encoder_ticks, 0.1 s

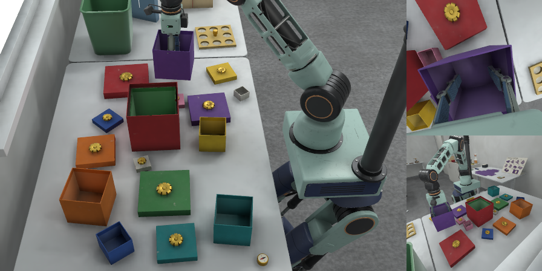R joints 32 42 -23 79 17 63 -50, 429 -422 914, 0 0 -100, -13 -99 0, 79. Torso joints 304. Base. Camera 390 899 1857, -3 -70 -71, -100 5 0
2409,2525,1782,2946,2242,2760,1478,79,304,0,0,2048

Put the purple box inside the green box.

2367,2471,1759,2952,2231,2808,1497,81,304,0,0,2048
